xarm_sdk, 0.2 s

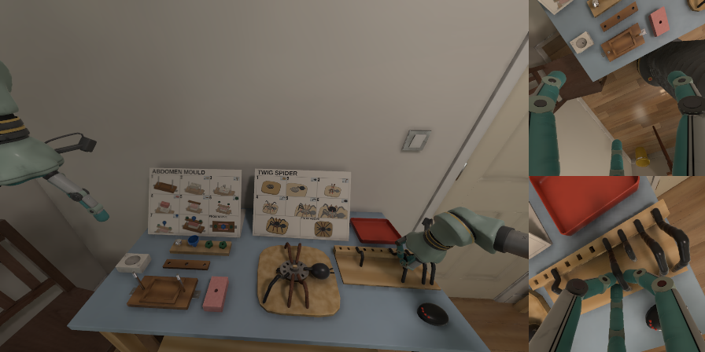R 505 -474 85, 31 -1 -95, -84 -47 -27, 10, tips 0 -9 147, 16 10 148, -10 6 146. L 368 399 396, 0 0 -100, 0 -100 0, 142, tips 0 82 147, 71 -41 147, -71 -41 147. Base. Camera 115 1 629, 87 1 -50, 1 -100 0
right.set_servo_cartesian([505.0, -474.0, 85.1, -164.3, -8.8, -63.6])
right.set_gripper_position(62)
right.move_thumb(0.0, -9.1, 146.6)
right.move_index(15.9, 9.9, 147.5)
right.move_middle(-10.5, 5.6, 145.9)
left.set_servo_cartesian([367.9, 398.6, 396.3, -179.9, 0.1, 0.0])
left.set_gripper_position(850)
left.move_thumb(0.0, 82.0, 146.6)
left.move_index(71.1, -41.0, 146.5)
left.move_middle(-71.1, -41.0, 146.5)
base.move(0.0, 0.0, 0.0)

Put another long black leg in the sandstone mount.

right.set_servo_cartesian([505.0, -473.7, 99.8, -164.2, -8.8, -63.6])
right.set_gripper_position(0)
right.move_thumb(0.0, -7.0, 145.5)
right.move_index(10.5, 5.9, 145.0)
right.move_middle(-8.4, 5.3, 145.1)
left.set_servo_cartesian([367.8, 398.6, 396.4, -179.9, 0.1, 0.0])
